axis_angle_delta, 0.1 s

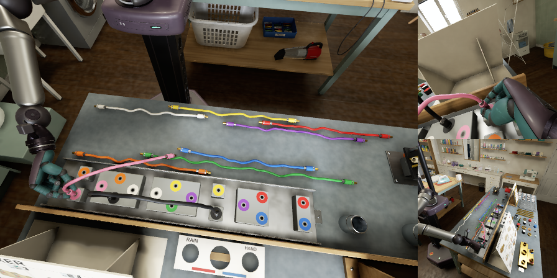R 708 -75 929, 35 76 -54, 91 -42 0, 2, tips 15 35 124, 16 59 125, 7 45 62, -11 44 55, -22 42 51. Base. Camera 748 342 1506, -41 -5 -91, -13 99 1

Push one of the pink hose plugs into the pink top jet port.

position: -0.1 -0.3 -0.3; rotation: 0.49 0.87 0.02 0.1; gripper: 0.0; thumb: 0.7 3.5 -1.8; index: 0.7 -3.2 -1.7; middle: 0.0 0.0 0.0; ring: 0.1 0.0 0.0; little: 0.1 0.0 0.0
base: 0.0 0.0 0.0
